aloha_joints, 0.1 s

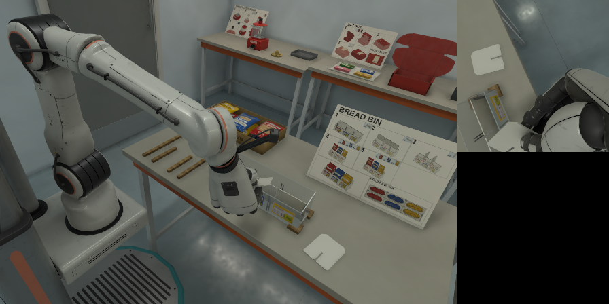R joints 78 -7 115 5 73 42, 308 -416 201, 82 22 -54, -40 -47 -79, 0, tips 21 58 176, 34 75 179, 10 76 177, -15 61 79, -31 60 72. Torso joints 387. Base. Camera -212 -675 723, 67 45 -59, 60 -80 7
[1.361, -0.117, 2.006, 0.088, 1.280, 0.741, 0.00, 0.021, 0.058, 0.176, 0.034, 0.075, 0.179, 0.010, 0.076, 0.177, -0.015, 0.061, 0.079, -0.031, 0.060, 0.072, 0.387, 0.000, 0.000, 0.000]

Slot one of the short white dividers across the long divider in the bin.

[1.270, -0.153, 1.955, -0.038, 1.289, 0.773, 0.00, 0.025, 0.093, 0.161, 0.029, 0.057, 0.171, 0.008, 0.061, 0.169, -0.015, 0.061, 0.079, -0.030, 0.059, 0.072, 0.387, 0.000, 0.000, 0.000]
